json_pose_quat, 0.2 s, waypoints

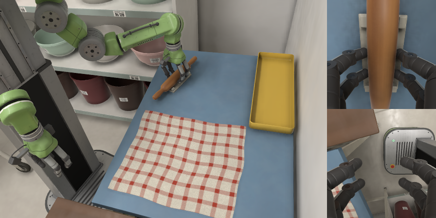R 247 -182 115, 0 -1 -100, -100 -1 0, 55, tips 18 -36 146, 18 35 146, -18 35 146, -18 -35 146. L 330 432 30, 0 -1 -100, -99 11 0, 37, tips 18 27 147, 18 -27 147, -18 -27 147, -18 27 147. Base. Camera 856 -382 818, -43 56 -71, 85 51 -11
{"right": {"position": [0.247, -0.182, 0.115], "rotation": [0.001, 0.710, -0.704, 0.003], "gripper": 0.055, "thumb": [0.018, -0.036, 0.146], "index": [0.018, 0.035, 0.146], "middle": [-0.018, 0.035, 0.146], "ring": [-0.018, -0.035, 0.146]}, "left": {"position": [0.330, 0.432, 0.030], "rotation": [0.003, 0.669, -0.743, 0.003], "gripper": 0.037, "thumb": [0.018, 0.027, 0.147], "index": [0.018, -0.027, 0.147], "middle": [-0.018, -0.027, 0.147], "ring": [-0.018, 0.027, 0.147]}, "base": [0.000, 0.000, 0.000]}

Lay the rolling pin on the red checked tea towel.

{"right": {"position": [0.247, -0.181, 0.116], "thumb": [0.018, -0.036, 0.147], "index": [0.018, 0.035, 0.147], "middle": [-0.018, 0.035, 0.147], "ring": [-0.018, -0.035, 0.147]}, "left": {"position": [0.330, 0.432, 0.050], "gripper": 0.019, "thumb": [0.018, 0.009, 0.141], "index": [0.018, -0.002, 0.138], "middle": [-0.018, -0.001, 0.138], "ring": [-0.018, 0.002, 0.137]}}
